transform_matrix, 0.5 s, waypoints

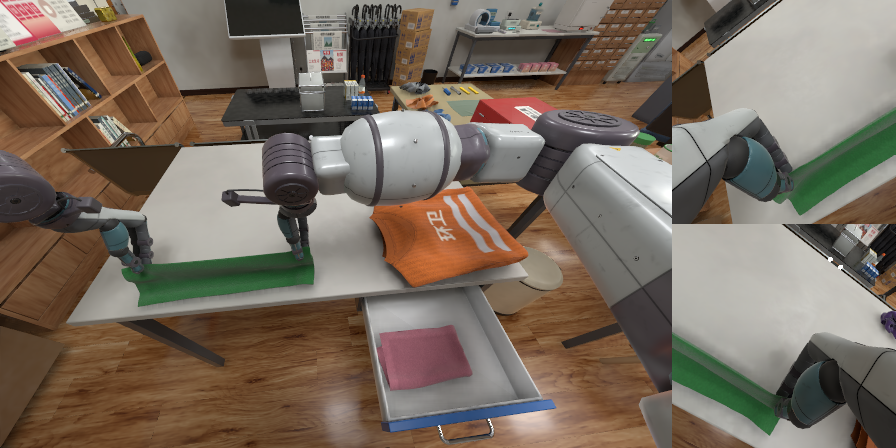R 547 53 897, -35 -1 -94, 94 0 -35, 0, tips 19 44 154, 25 65 155, 6 63 154. L 546 418 899, -37 0 -93, -93 0 37, 0, tips 20 -46 154, 27 -66 155, 5 -63 154. Base. Head -6 49. Camera 225 -8 1349, 66 -6 -75, -10 -100 0
right matrix: -0.002 0.936 -0.353 0.547 1.000 -0.002 -0.010 0.053 -0.010 -0.353 -0.936 0.897; gripper: 0.000; thumb: 0.019 0.044 0.154; index: 0.025 0.065 0.155; middle: 0.006 0.063 0.154
left matrix: -0.001 -0.930 -0.368 0.546 -1.000 0.001 0.001 0.418 -0.001 0.368 -0.930 0.899; gripper: 0.000; thumb: 0.020 -0.046 0.154; index: 0.027 -0.066 0.155; middle: 0.005 -0.063 0.154
base: 0.000 0.000 0.000
head: -0.098 0.851

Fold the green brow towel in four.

right matrix: -0.002 0.930 -0.368 0.582 1.000 -0.001 -0.008 0.053 -0.008 -0.368 -0.930 0.866; thumb: 0.024 0.074 0.142; index: 0.029 0.044 0.146; middle: 0.007 0.057 0.150
left matrix: -0.001 -0.926 -0.378 0.581 -1.000 0.000 0.003 0.419 -0.003 0.378 -0.926 0.868; thumb: 0.025 -0.077 0.141; index: 0.028 -0.047 0.147; middle: 0.006 -0.054 0.149
head: -0.099 0.852
